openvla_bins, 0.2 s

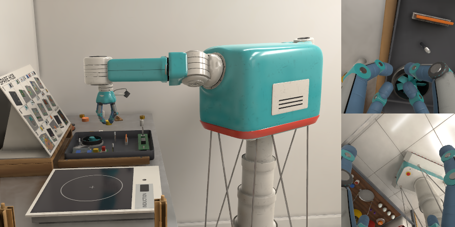R 352 -77 1863, 0 97 23, 24 22 -95, 126, tips 0 -73 123, 72 0 123, 0 72 123, -72 0 123. L -265 28 1568, 1 97 23, 88 10 -47, 25, tips 0 20 122, 18 0 122, 0 -19 122, -18 0 122. Base. Camera 1296, 0 -97 -24

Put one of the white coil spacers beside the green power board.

128 128 128 128 128 128 255 128 128 128 128 128 128 128 128 128 128 128 128 112 121 158 128 121 127 58 128 128 128 128 128 128 128 128 128 128 128 128 128 128 128
